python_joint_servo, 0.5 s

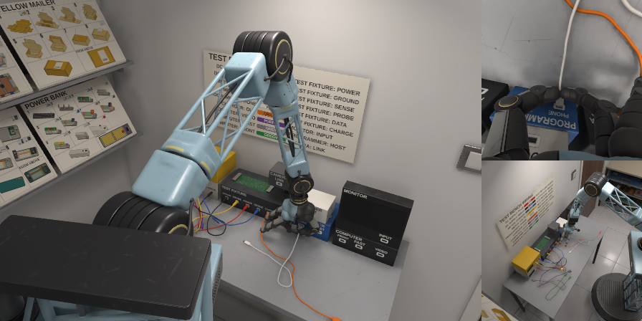R joints 20 60 -9 104 51 9 -153, 665 -307 34, 17 -8 -98, 19 98 -5, 0, tips 0 -15 158, 30 126 155, 0 6 160, -30 126 155. Torso joints 677. Base. Camera -403 -237 975, 85 12 -52, 15 -99 2
arm.servo_j([0.345, 1.045, -0.156, 1.811, 0.886, 0.163, -2.666])
arm.gripper.move(0.000)
arm.move_thumb(0.000, -0.015, 0.158)
arm.move_index(0.030, 0.126, 0.155)
arm.move_middle(0.000, 0.006, 0.160)
arm.move_ring(-0.030, 0.126, 0.155)
torso.move(0.677)
base.move(0.000, 0.000, 0.000)

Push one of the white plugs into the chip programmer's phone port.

arm.servo_j([0.341, 1.048, -0.159, 1.799, 0.897, 0.182, -2.635])
arm.move_thumb(0.000, -0.012, 0.156)
arm.move_middle(0.000, 0.001, 0.157)
